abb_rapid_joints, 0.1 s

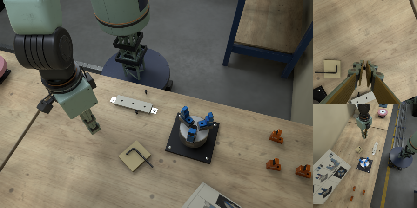R joints 74 46 106 1 27 49, 237 -733 88, 1 -1 -100, -83 55 -1, 8. Torso joints 220. Camera 582 -992 778, -22 48 -85, 94 32 -6
MoveAbsJ [74.4,45.7,106.3,0.7,27.3,48.5], vmax, fine, tool0;
g_MoveTo 8.1;
Set_torso [220.2];

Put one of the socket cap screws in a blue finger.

MoveAbsJ [70.2,44.2,105.5,0.4,30.2,57.2], vmax, fine, tool0;
g_MoveTo 0.1;
